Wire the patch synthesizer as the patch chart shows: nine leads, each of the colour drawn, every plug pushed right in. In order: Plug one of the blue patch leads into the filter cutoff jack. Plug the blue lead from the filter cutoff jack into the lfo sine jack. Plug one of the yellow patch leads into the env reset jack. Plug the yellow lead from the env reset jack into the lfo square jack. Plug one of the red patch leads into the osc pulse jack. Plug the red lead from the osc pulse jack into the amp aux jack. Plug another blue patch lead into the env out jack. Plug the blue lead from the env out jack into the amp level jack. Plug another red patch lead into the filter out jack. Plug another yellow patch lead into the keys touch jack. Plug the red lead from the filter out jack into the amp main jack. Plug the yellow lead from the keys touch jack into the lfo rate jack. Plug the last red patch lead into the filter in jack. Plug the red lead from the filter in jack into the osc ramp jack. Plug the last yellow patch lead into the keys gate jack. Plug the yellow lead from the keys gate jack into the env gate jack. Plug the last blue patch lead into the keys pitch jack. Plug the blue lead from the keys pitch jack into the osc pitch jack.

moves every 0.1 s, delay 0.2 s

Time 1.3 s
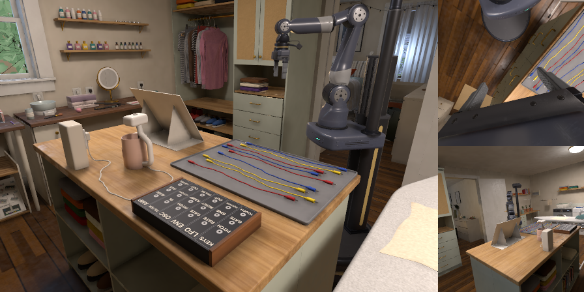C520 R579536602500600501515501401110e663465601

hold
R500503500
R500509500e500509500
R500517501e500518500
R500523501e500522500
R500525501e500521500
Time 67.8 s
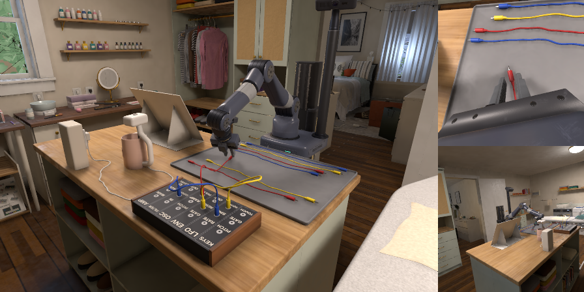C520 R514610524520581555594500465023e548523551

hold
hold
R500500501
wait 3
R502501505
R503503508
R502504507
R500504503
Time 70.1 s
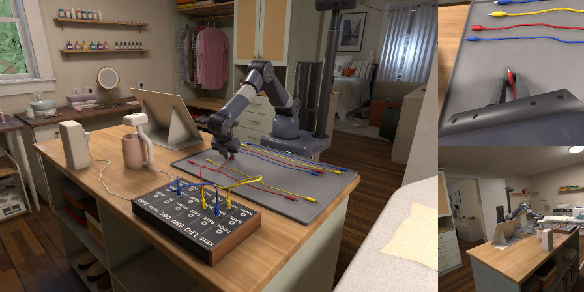C520 R514615526520581555594500465015e547524551

hold
hold
R499493500499500501500
R497478497497500502500
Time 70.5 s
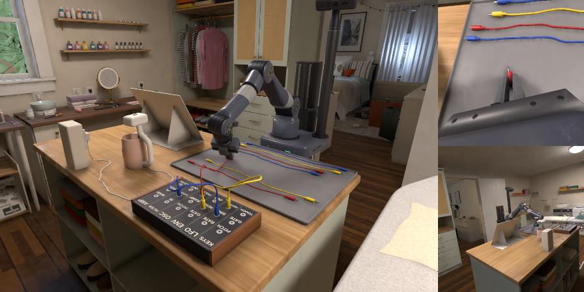C520 R514615525521581555594500465010e547524551

R492465489491501504500
R484461481482502509500
R475467470475503512500
R466478459472503513500
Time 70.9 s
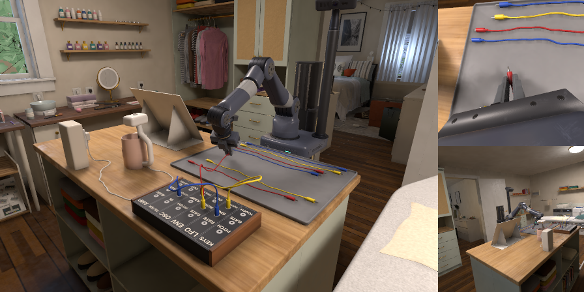C520 R511605522517587547593501464010e550516556

R459489452472503513500
R455493449472504514500
R454495447472504514500
R454495447472503514500
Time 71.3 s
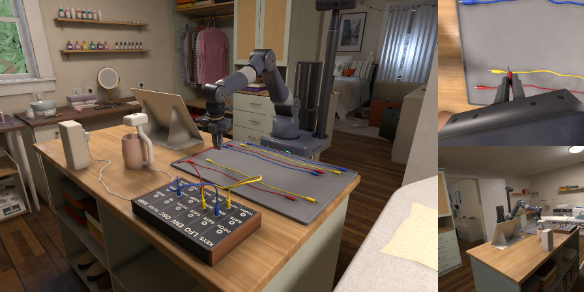C520 R496596503500600508591504459010e549513560

R454495447471503515500
R454495445471503515500
R456497444471503514500
R460500442471503514500
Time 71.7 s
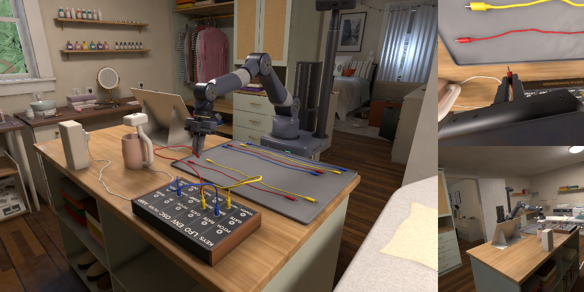C520 R476594480479592468588504452010e544519558

R471503441473503514500
R488505441477503512500
R499507447484502508500
R503507459492501504500
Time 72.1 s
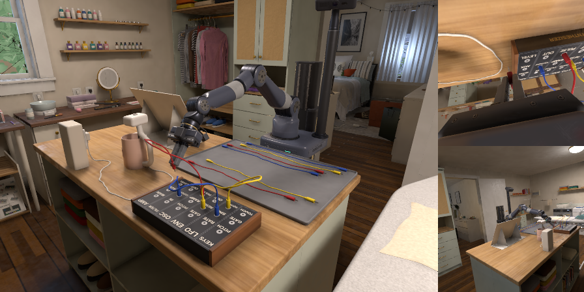C520 R461595455461568438585501448010e540533550

R502505476
R502503490
hold
R501500501
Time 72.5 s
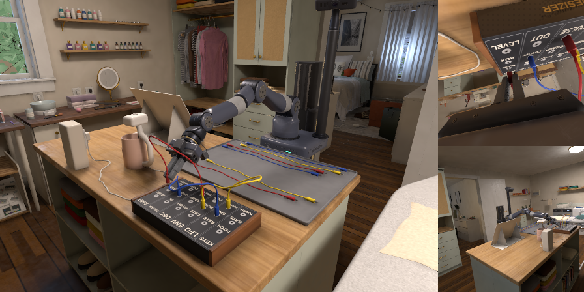C520 R461597440456559432584500446010e540545544

hold
hold
hold
hold
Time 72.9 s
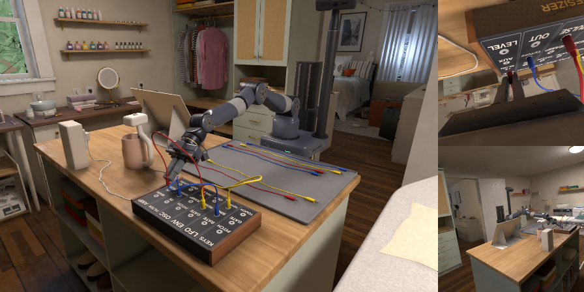C520 R462597440457559432584500446010e540545544

hold
hold
hold
hold
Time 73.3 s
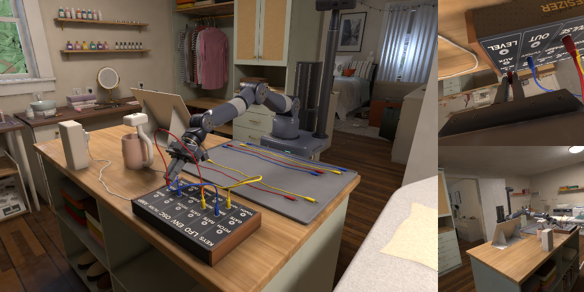C520 R462597440457559432584500446010e540545544

hold
hold
R500501502499500500500
R500503503
R500504502
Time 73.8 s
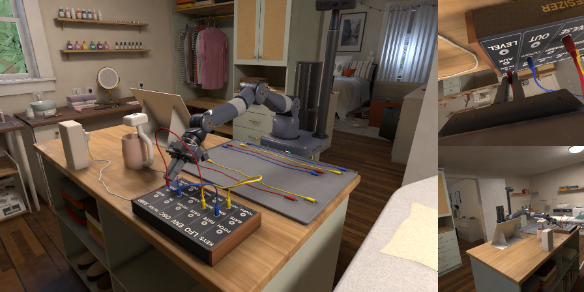C520 R462598440457558431584500446010e540545544

R500505501
R500505501
R500504501
R501506501
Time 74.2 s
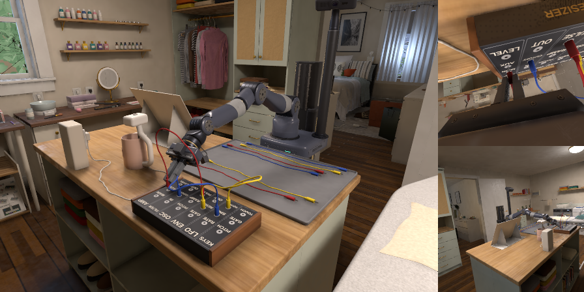C520 R462600440457558431584500446010e540545544

R501507501
R501508501
R501508502501500499500
R501509502
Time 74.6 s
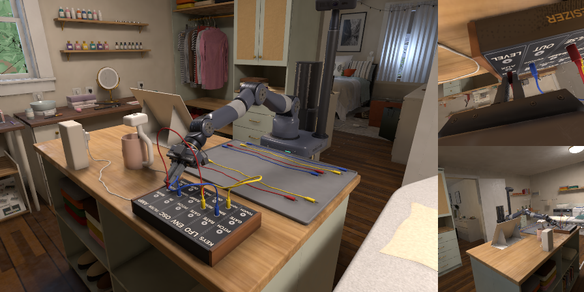C520 R462601440456557431584500446010e540546544

R501512502502500498500
R501513502
R501515502
R501514502
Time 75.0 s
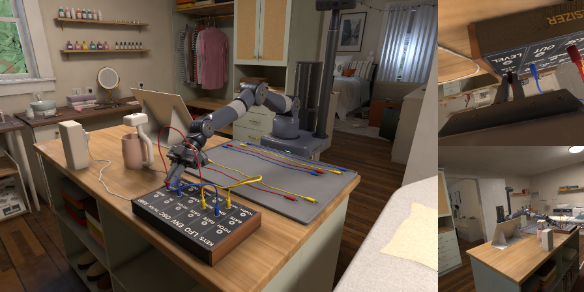C520 R462602440456557431584499446010e539546544

hold
hold
R501510502
R501508502502500499500
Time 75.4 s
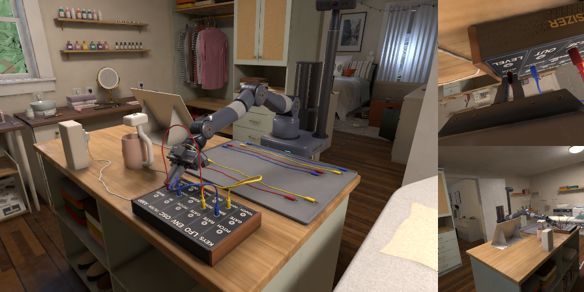C520 R462603440456557431584499446010e539547544

R501507502
R501505501
R501503501501500499500
hold
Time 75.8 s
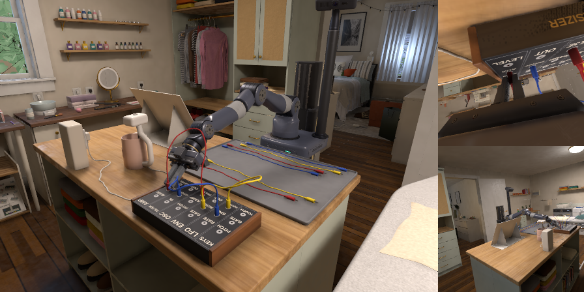C520 R462603440456557431584500446010e539546544

R500502501
hold
hold
R500499501500500500500
